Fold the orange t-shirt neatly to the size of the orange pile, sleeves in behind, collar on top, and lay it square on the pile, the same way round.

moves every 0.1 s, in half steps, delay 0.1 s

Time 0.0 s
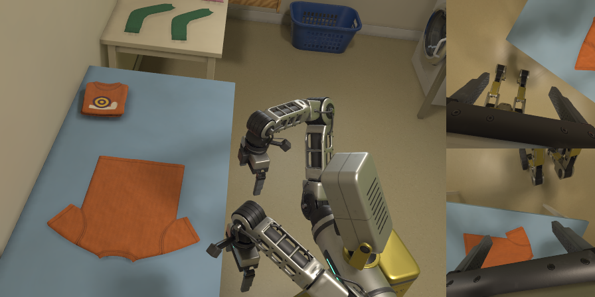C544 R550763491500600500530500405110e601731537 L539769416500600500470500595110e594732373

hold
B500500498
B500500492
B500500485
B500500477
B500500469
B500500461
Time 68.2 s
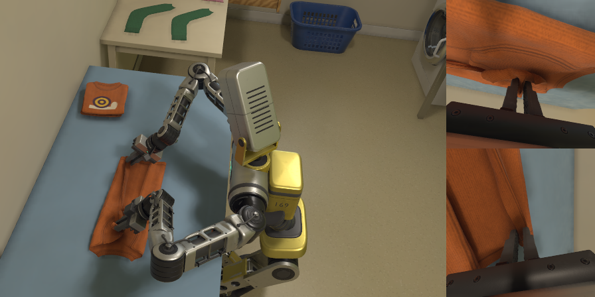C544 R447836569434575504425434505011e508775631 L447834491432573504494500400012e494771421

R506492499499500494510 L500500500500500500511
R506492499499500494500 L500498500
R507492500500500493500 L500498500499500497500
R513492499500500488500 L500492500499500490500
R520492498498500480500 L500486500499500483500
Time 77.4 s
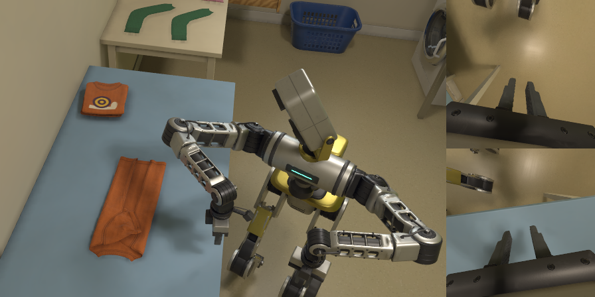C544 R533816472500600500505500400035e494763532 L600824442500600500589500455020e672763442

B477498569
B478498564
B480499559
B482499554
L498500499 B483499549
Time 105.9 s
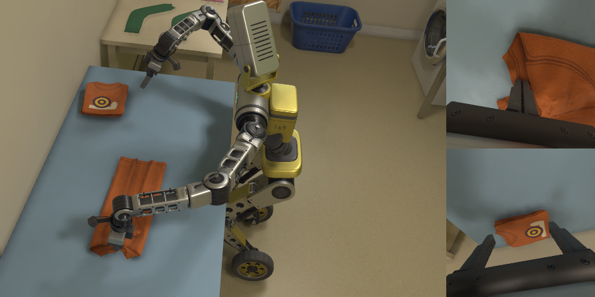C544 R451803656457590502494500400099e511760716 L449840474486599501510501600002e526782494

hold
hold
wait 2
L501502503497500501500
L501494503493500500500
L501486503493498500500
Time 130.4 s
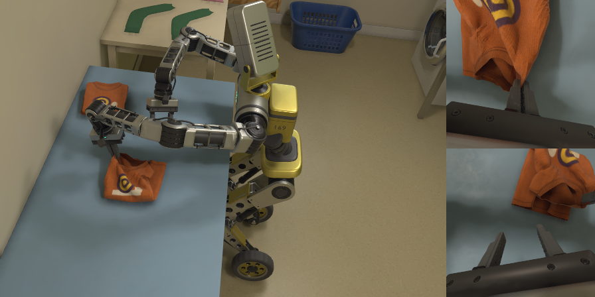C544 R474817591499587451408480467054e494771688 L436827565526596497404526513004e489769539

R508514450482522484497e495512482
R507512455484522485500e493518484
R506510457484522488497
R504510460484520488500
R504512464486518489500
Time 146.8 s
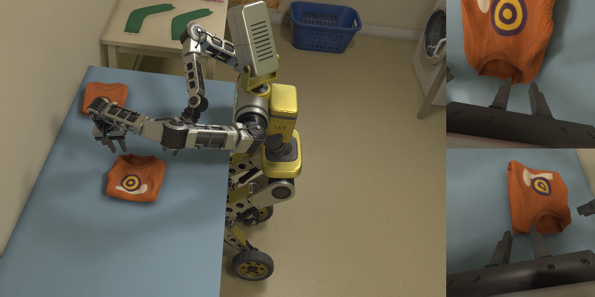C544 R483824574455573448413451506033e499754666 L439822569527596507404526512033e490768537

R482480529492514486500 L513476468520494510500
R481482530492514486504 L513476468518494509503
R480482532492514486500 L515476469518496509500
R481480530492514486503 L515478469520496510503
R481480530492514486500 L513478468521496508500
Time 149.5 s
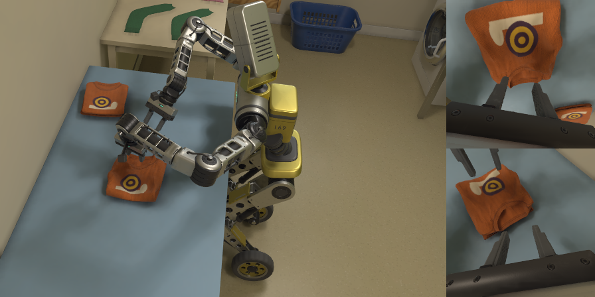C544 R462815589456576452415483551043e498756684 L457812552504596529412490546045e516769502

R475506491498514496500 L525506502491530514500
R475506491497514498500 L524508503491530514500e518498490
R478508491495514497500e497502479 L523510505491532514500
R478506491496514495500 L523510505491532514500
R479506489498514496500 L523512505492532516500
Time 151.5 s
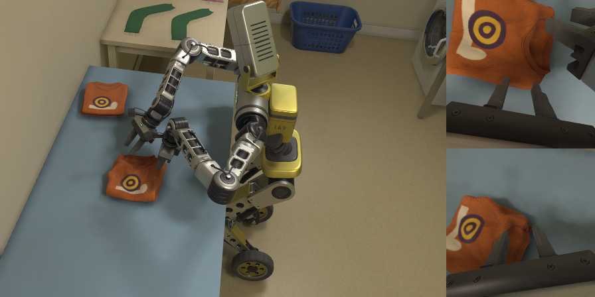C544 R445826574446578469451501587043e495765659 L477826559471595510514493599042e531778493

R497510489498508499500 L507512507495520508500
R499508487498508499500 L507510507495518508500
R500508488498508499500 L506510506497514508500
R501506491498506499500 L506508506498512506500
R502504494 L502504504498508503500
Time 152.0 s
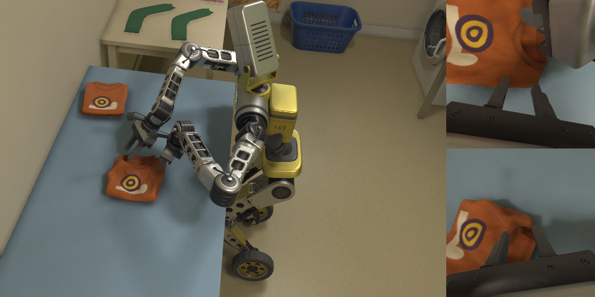C544 R445829571445579472458503591043e496768654 L479829561465593512530499595042e533780492

hold
hold
hold
R492502495 L497506501
R486504489 L492512502
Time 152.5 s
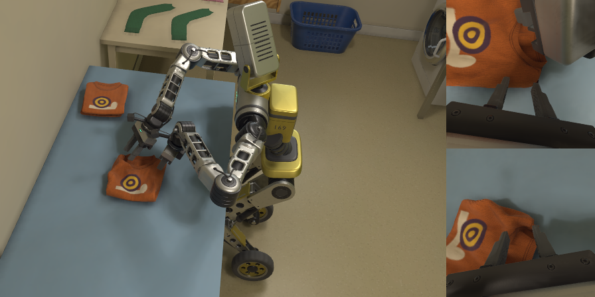C544 R445829570445579472458503591043e496768653 L479829562464593512532500595042e533780492

R485506486 L490514501
R485504486 L490512501500498500500e492490505
R484504488 L490512501e492492505
R486504489 L490510501
R491510492 L494512501
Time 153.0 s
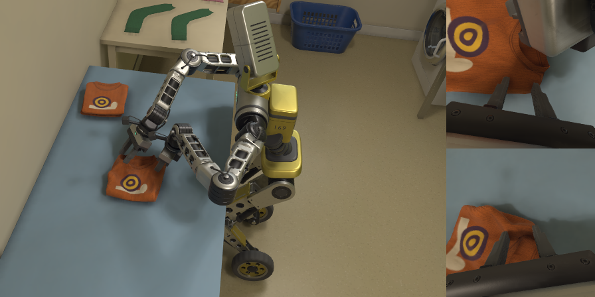C544 R441830567445579472459503591043e496772648 L476833562465593512531500595042e531779493

R498514496 L499512502
R500516500 L500512500
R500516500500500500497 L500512500
R500516500501500498496 L500512500
R499516502 L500510500
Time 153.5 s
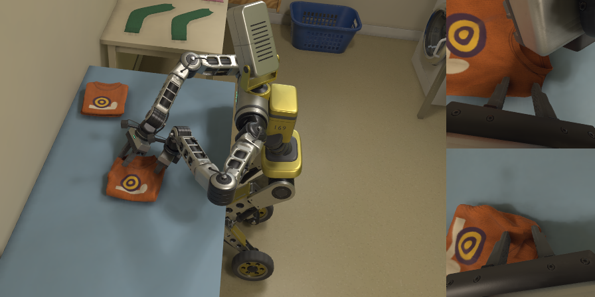C544 R440834566445579472458503591039e496774647 L476836562464593512531500595042e530780493

R500516500500500500503 L500510500
R500514500 L500510500
R500510500
L502504501
hold
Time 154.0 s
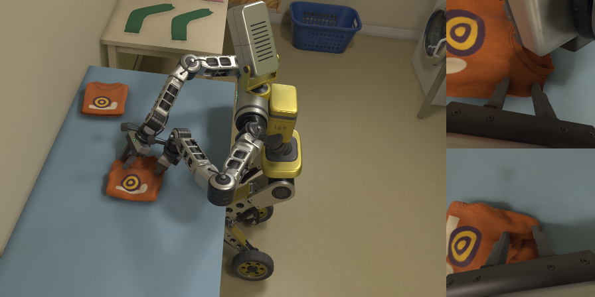C544 R440837566445579472458503591042e496776646 L476838562464593512531500595042e530780493

L500502500
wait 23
R500504500 L500502500
R500506500 L500504500
hold
L500504500
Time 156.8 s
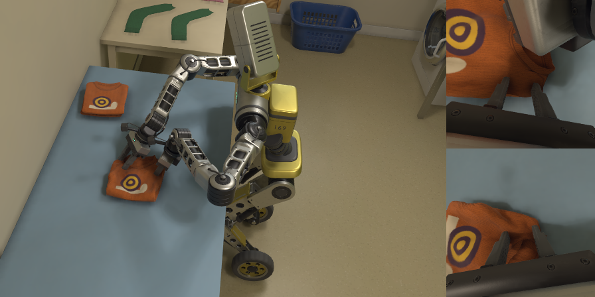C544 R440838566445579472458503591042e496777646 L476838562464593512531500595042e530780493

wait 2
R500508500 L500504500
R500510500 L500506500
R500510500
R500510500501500498494 L500506500501500498495
hold
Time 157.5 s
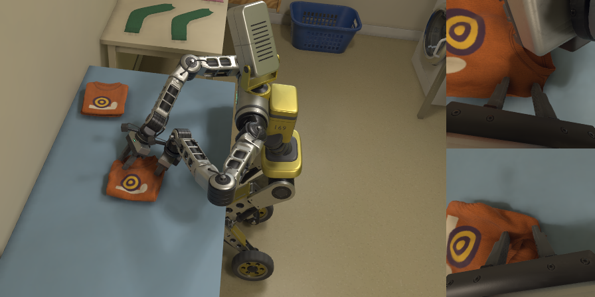C544 R440838566445578472458503591042e496777646 L476838562464593512531500595042e530780493

R501510498499500497490 L499504497501500498490
R502508497
R503508495499500497495 L498506496500500500497
L498506496
R503508495501500498494 L499504497501500498494
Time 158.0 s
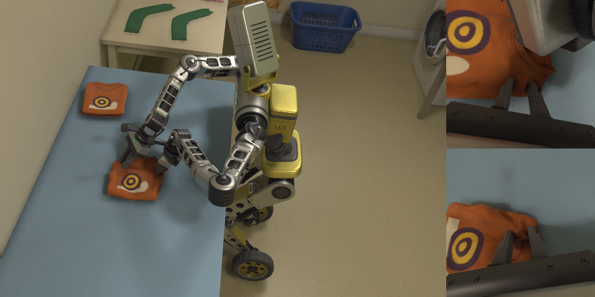C544 R440838566445579472459503591028e496777646 L475838562464593512531500595028e531781493

L498504496
R503508495498500499496 L498506496500500500495
hold
R502508497501500498494 L499504497499500497495
hold
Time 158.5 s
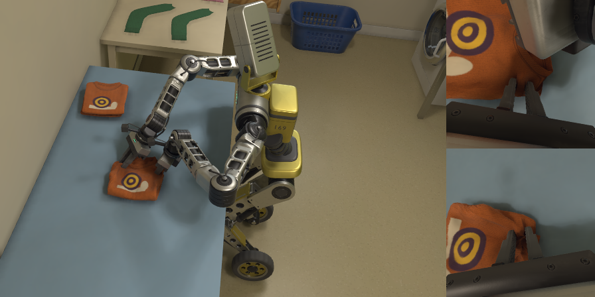C544 R440838565444578472459504591014e496777646 L475838561464593512531500595015e531781492

R503508495 L499506497500500500500
L499506497
R502508497499498497494 L499504497500500500493
hold
L499506497
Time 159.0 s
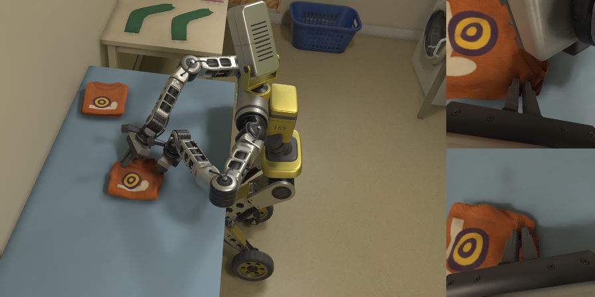C544 R440838565445579472459504591007e496777645 L475838561464593512531500595008e532781492

hold
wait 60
R501504498 L499500497
R501498498 L498496499
R503494499 L498492499
R502488501 L500486500
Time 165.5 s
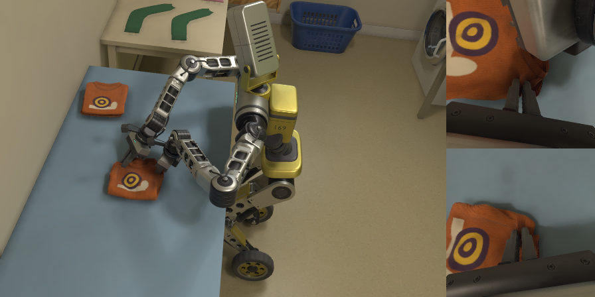C544 R440838565445579472458504591006e496777645 L475838560464593512531500595008e532781492

R499482502 L500482500
R499478502500500500495 L499480502
R499476502 L499476502
R501474503 L501474503
R501476503 L500478500
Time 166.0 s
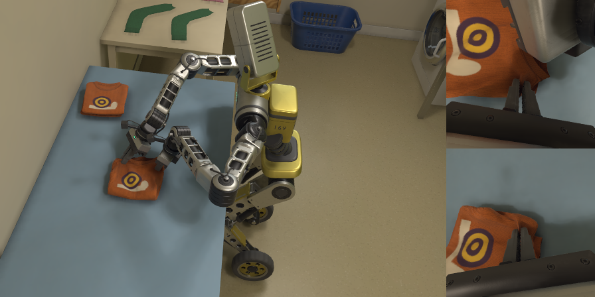C544 R441833565446579472458504591004e496774646 L475833561464593512531500595007e532780492

R499478502 L500480500
R499482502 L499484502
R499488502 L499488502
L500494500
hold
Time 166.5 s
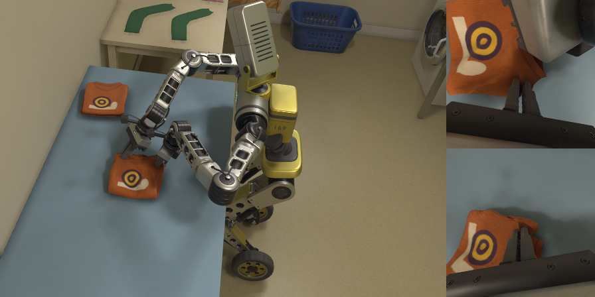C544 R441827566446579472458504591004e497772647 L475828561464593512531500595007e532779493

R500500500
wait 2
R500510500
R502518501
R502524501 L498500499
R501522503 L498498499
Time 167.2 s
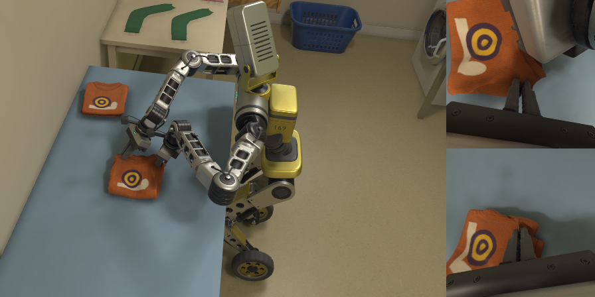C544 R441829566446579472458504591004e497772647 L475828561464593512531500595007e532779493

R502522501501500503500e500502496
R502522501e500502496 L499498502
R502522501e499506497
R501522503 L499500502
R500514507 L500500507
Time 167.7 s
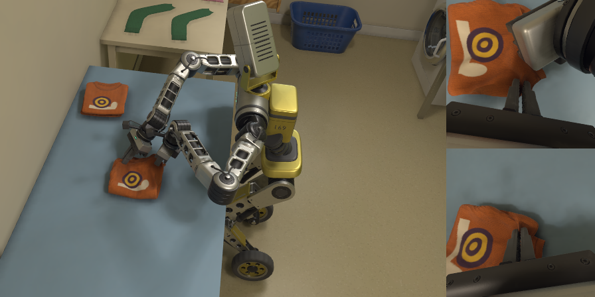C544 R441835566445578472458503591004e496774647 L475827561464593512531500595007e531778493

R500506514 L500498514
R499502521 L501498517
R499500521 L501500517
R498500518 L501500517
R498500518 L501498517
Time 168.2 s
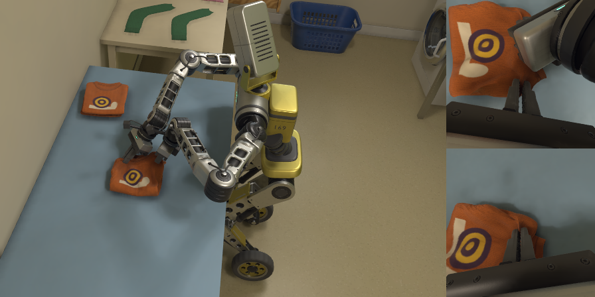C544 R441837570445578472458503591004e495773650 L475827564464593512531500595007e528777494

R498500518 L501498517
R498500518 L500500519e484484511
R498502518 L500500519
R498502518 L501498517
R499502516 L501498517
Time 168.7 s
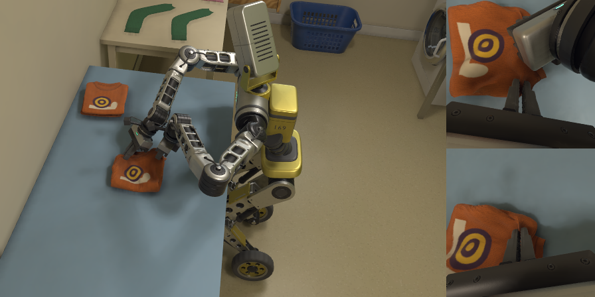C544 R441837575445578472458503591004e494772655 L475827569464593512531500595008e523774497

R499500516500502500510 L499498516
R499498513500500500506 L501500510
R498496506500500500507 L501504503
R499494502 L500504500
R498494503500502500517 L500504500
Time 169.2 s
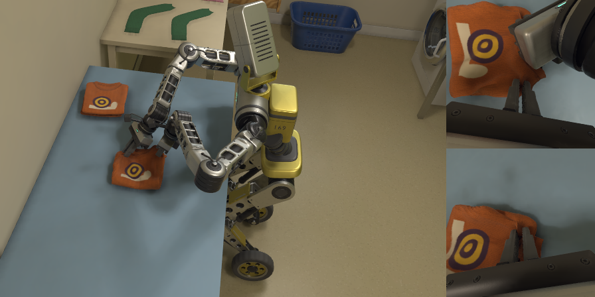C544 R441837578445578472459503591011e494771658 L475827572464593512531500595007e521772499

R500490504498508499500
R502488504498514496510
R505486503498518496500
R505486503498518496510
R505486503498518496500
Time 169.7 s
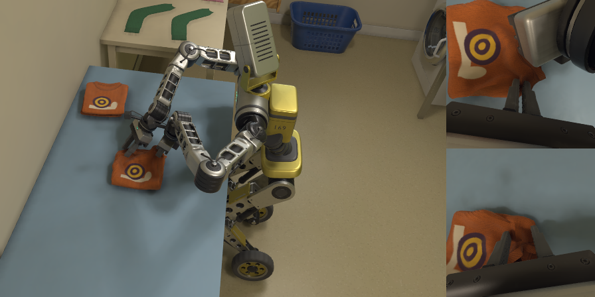C544 R441834579444579476467505594038e494769658 L475828573464593512531500595007e520772499

R502486504497518498510
R502486504497518498500
R502486504498518496500
R502490501
hold
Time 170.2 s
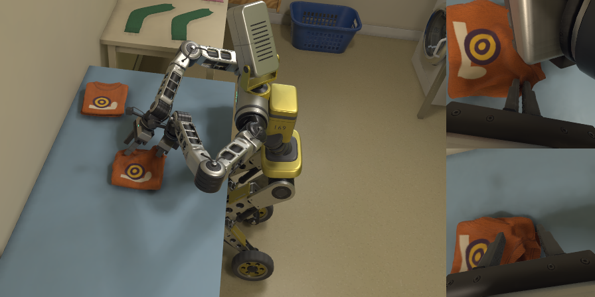C544 R442830580443580484484509598058e495767655 L475828572464593512531500595007e520772499

hold
hold
R502508497502500501500 L500502500
R503514492 L500504500
R504516490503500499500 L499504497
R503514492503500499500 L499504497
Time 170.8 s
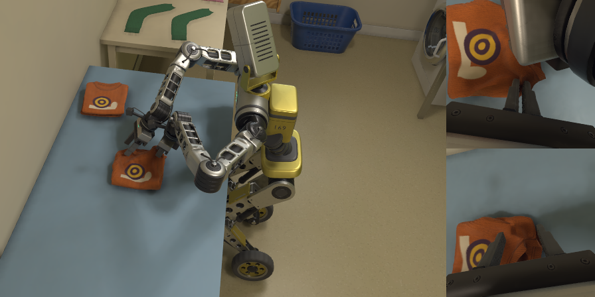C544 R442831579442580485485508599058e496768654 L475828572464593512531500595007e520773499

R500512496
R499512497 L500502500
R501512498 L500502500
R501512498 L501502498
R500512500 L501502498
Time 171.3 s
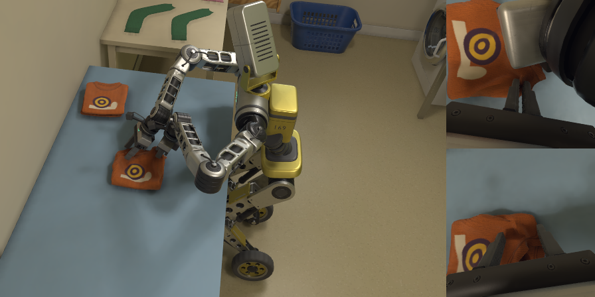C544 R443834578443581486485507599058e496770652 L475829572464593512531500595007e521773499

R500510500
R500510500 L500502500
R500512500 L500504500
R498512499
R499510497 L499502497
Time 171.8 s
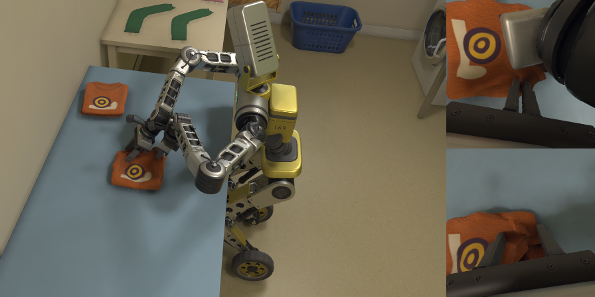C544 R443837578443581486485507599058e495771651 L475829572464593512531500595007e521773498

R501508498
R500508500
hold
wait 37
R501508498500500500495
R501508498500500500490
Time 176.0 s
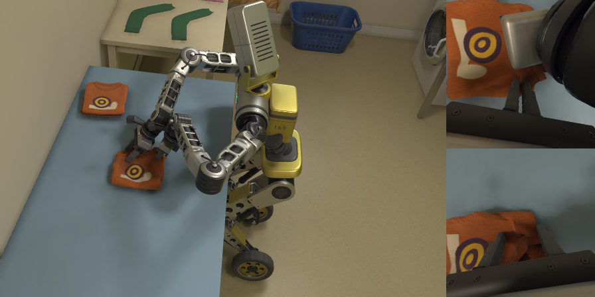C544 R443838578442580486485506599058e495772651 L475830572464593512531500595007e521774498

R501508498499500497500
R501508498499500497497
hold
hold
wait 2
R501500498498500499490 L499498502
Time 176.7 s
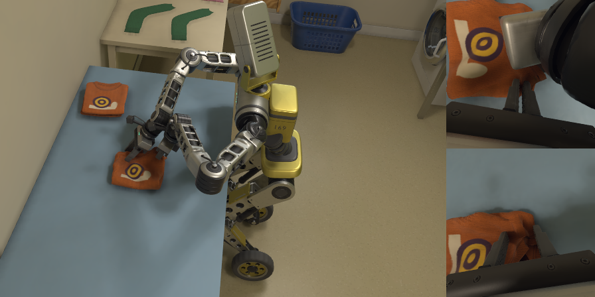C544 R443838578442580487485506599046e496772651 L475830572464593512531500595007e521774498

R501494498498500499490 L499494502
R500486500499500497490 L500490500
R499478502501500498490 L500490500
R498472503500500500490 L500488500
R499468502500500500490 L501486503
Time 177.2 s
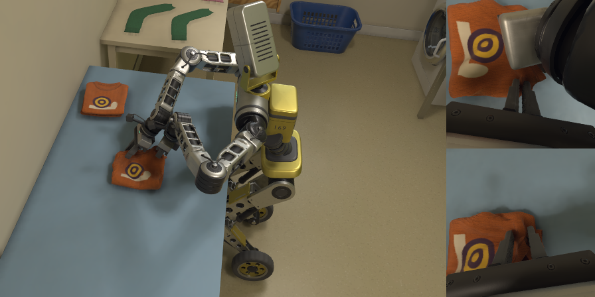C544 R443835578443581486485506599026e496770651 L475828572464593512531500595007e521773498

R501466503500500500492e505476503 L501484503
R501464503500500500492 L501482503
R501464503500500500495 L499482502
R500468500 L499486502
R500476500 L502490501
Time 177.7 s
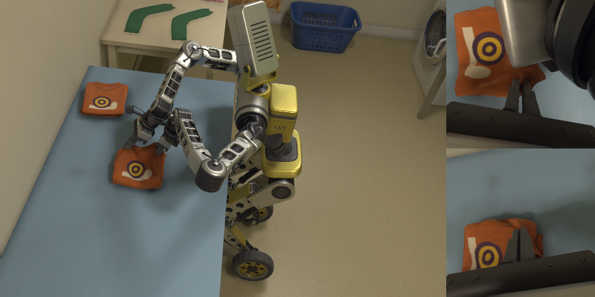C544 R443826579443581486485506599002e497765653 L475823572464593512531500595007e521771499

R499482502 L500492500
hold
L500498500
hold
hold
hold
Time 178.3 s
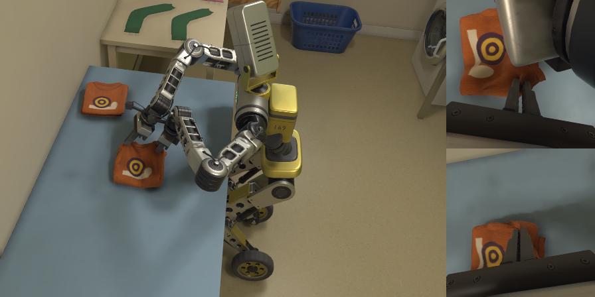C544 R443822579443581486485506599002e497763653 L475822572464593512531500595007e521771499

hold
R500512500 L500508500511502497500
R500526500499500497500 L498516499521502497500
R498532499500498496500 L498520496525502497500
R497532501500498496500 L498518499527502498500
R499532502500500496500 L498518499527502498500
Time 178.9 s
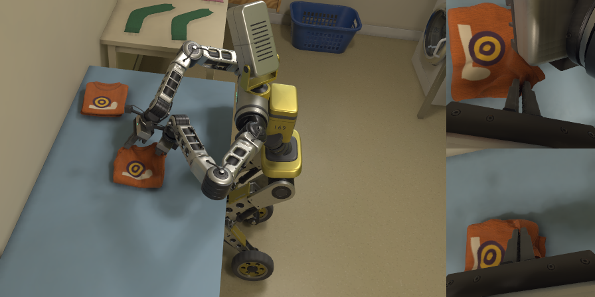C544 R442827579445582486485507599002e496766653 L474825572466591526533485593007e526776495

R499532502500500496500 L497518498527502498500
R500532500499500494500 L498518499527502498500
R498528499500500496513 L498518499524502499500
R498518499 L501512498515502498500
hold
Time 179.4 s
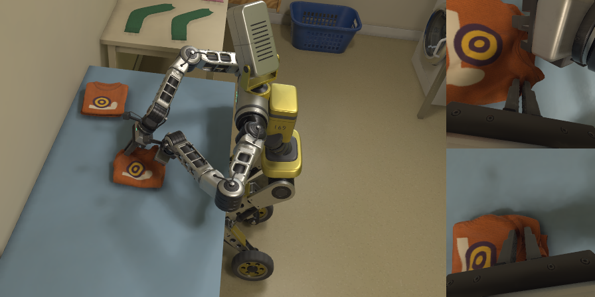C544 R442835579448584486485507599015e495771652 L474830572469582547534463587007e537783490

hold
hold
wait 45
R500498500498500499515
hold
hold
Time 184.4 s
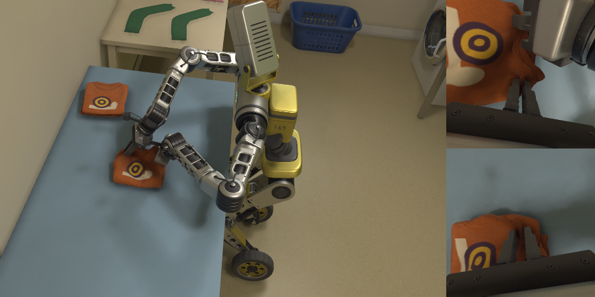C544 R442835579448584486485507599020e495771652 L474830572469582548534462586007e538784490

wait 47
R502500501500500500510
R502494501
R502488501500500500520
R503486502
R503486502500500500524
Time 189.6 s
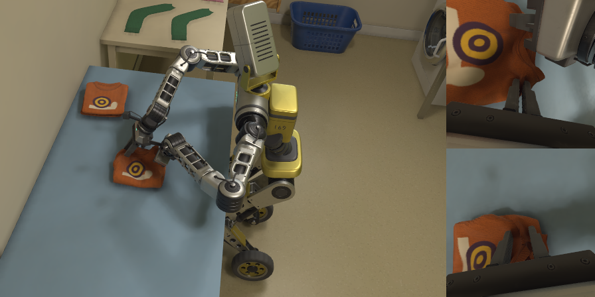C544 R442834579448584486485508599030e495770653 L474830572469582548534462586007e538784490

R504488500
R507490500500500500520
R509490501
R509492501
R504496500
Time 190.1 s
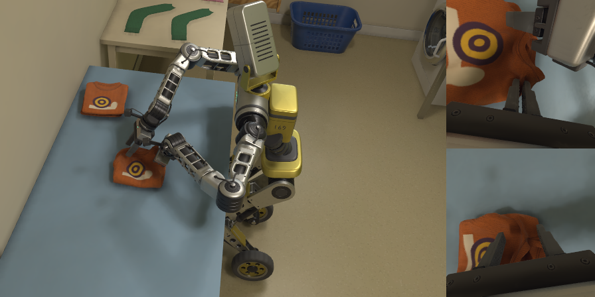C544 R444831579448584486485508599058e496768654 L474830572469582548534462586007e538784490

R500498500
hold
hold
R501512503502500501497
R502524504503498499496
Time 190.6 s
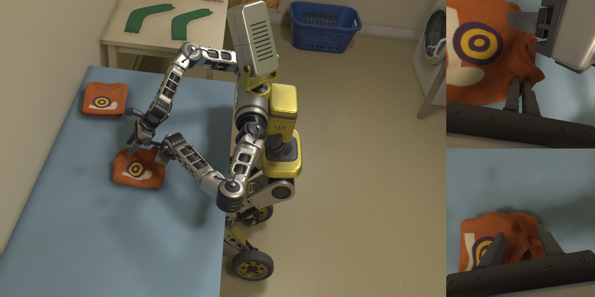C544 R444830579448584486485508599058e496768654 L474830572469582548534462586007e538784490

R502530504
R502526504
R501520503
R499512502
R500508500
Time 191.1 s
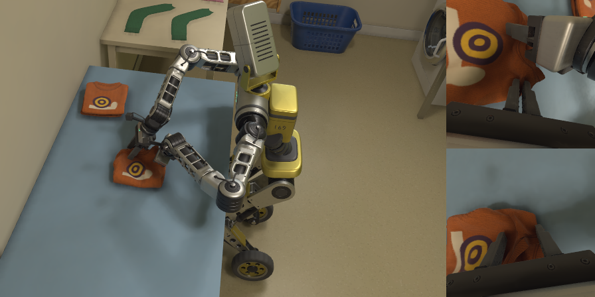C544 R445837580449585486484507599054e495770654 L474830572469582548534462586007e538784490

R500506500
R500508500
R500508500
hold
R500506500
hold
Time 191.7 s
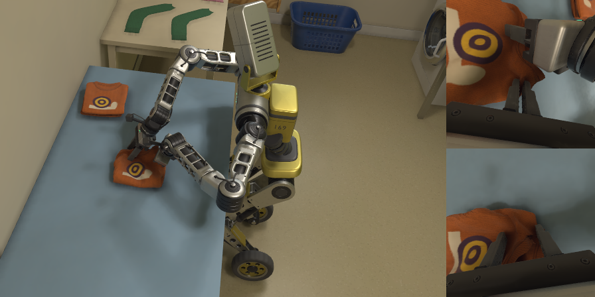C544 R445838580448584486484506599054e495771654 L474830572469582548534462586007e538784490

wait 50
R500508500504500500500
R500510500509500501495
R501510498
R501510498503500499493
R500508496
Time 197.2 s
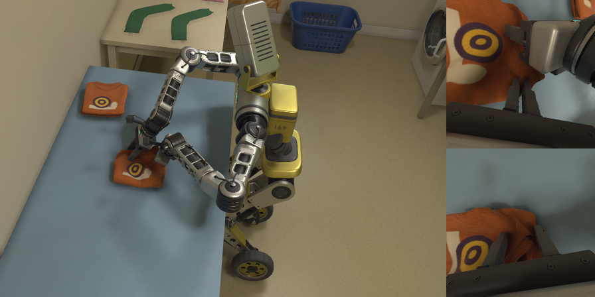C544 R445838580447584489484503599045e495771652 L474830572469582548534462586007e538784490

R500508496501500498495
R500508496
R502508497501500498494
R502508494
R502508494501500498495
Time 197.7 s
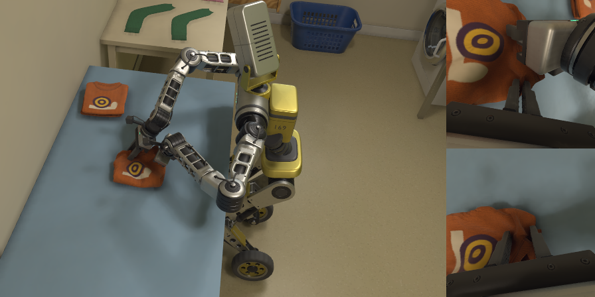C544 R445838579447584490484503599034e496772650 L474830572469582548534462586007e538784490

R502508494
R503508495501500498494
R503508495
R502510494501500498495
R503510492
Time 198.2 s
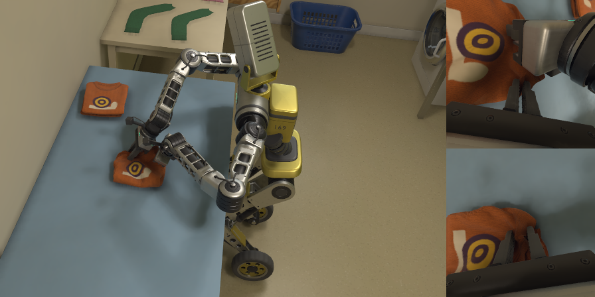C544 R445838578448585490485502599021e496772649 L474830572469582548534462586007e538784490

R503508495501500498493
R503508492
R503510492500500500493
R503510492500500500493
hold
